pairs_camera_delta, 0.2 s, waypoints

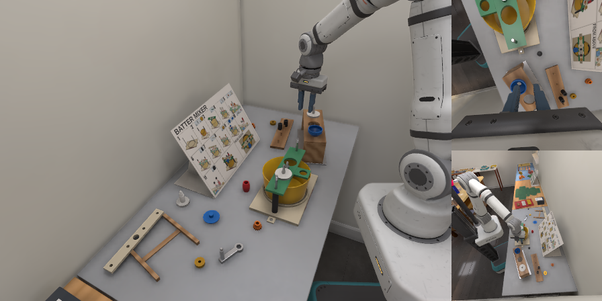R 284 -153 1015, 7 80 59, -79 -32 52, 26. Base. Camera 741, -7 -80 -60

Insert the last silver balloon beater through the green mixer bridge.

position x=+51 y=-61 z=+92 rotation rx=+0.3 ry=+0.3 rz=-0.1 | base forward=-1 left=+0 turn_left=+0.0
